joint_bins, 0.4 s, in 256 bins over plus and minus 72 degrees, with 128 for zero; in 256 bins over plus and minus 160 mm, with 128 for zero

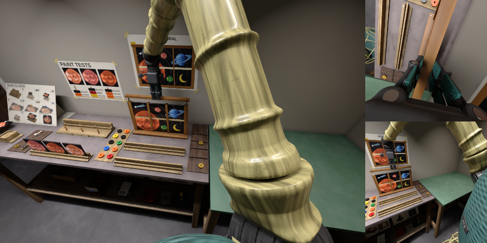R joints 144 8 -11 87 0 -57 122, 808 -400 280, 0 -1 -100, 69 -72 0, 23. Torso joints 617. Base. Head -38 37. Camera 119 -54 661, 63 -49 -60, -62 -79 0

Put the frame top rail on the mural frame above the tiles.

127 129 128 129 128 130 127 0 128 128 128 128 128 128
